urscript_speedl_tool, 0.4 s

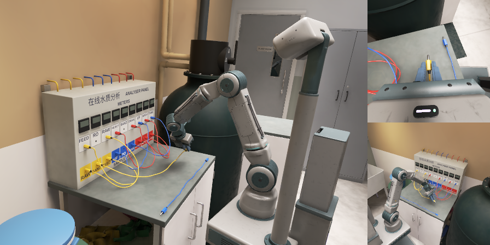R 51 513 1272, 34 78 52, 84 -1 -54, 14. Base. Camera 605, 2 28 96, 100 -7 0

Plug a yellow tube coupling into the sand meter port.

speedl(in_tool([0.019, -0.072, -0.121, 0.43, -0.05, -0.60]), a=5)
rq_move(255)
set_base([0.000, 0.000, 0.000])
